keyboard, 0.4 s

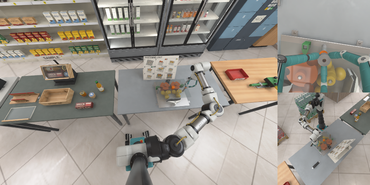R 544 873 571, 0 100 0, -28 0 -96, 23, tips 0 -17 198, 16 9 199, -16 10 199. Base. Camera 1013, -1 88 48, 100 1 0

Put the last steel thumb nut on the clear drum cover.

> f3 w1 x15
